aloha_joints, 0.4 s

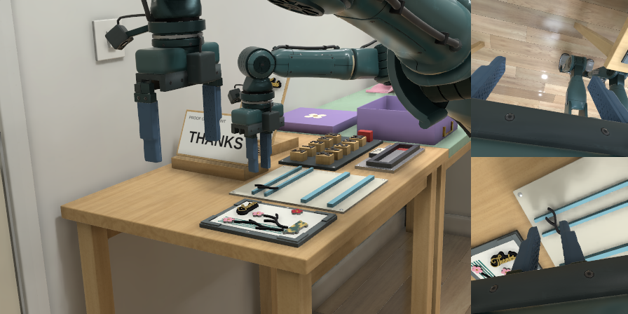R joints 74 19 -75 75 73 -95 62, 536 -86 64, 0 -1 -100, -16 -99 0, 27. L joints -10 112 20 117 113 -88 33, 353 369 232, 0 0 -100, 0 -100 0, 110. Torso joints 334. Base. Camera -160 984 420, 56 -79 -26, -82 -57 -4
[-0.183, 1.947, 0.350, 2.046, 1.968, -1.532, 0.570, 1.00, 1.294, 0.332, -1.311, 1.303, 1.267, -1.660, 1.087, 0.25, 0.334, 0.000, 0.000, 0.000]

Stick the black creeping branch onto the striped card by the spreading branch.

[-0.184, 1.948, 0.351, 2.046, 1.968, -1.532, 0.570, 1.00, 1.282, 0.333, -1.315, 1.293, 1.257, -1.646, 1.077, 0.25, 0.334, 0.000, 0.000, 0.000]
